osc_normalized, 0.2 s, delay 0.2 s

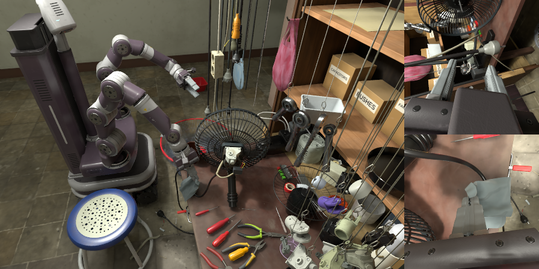R 400 -392 76, 32 -30 -90, -93 -29 -23, 2. L 489 38 241, 48 -82 -32, 6 39 -92, 50. Camera 280 -1108 915, 16 75 -64, 98 -20 0

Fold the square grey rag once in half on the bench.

[0.128, 0.019, -0.051, 0.167, -0.108, -0.030, 1.00, 0.000, 0.000, 0.000, 0.000, 0.000, 0.000, -0.06]
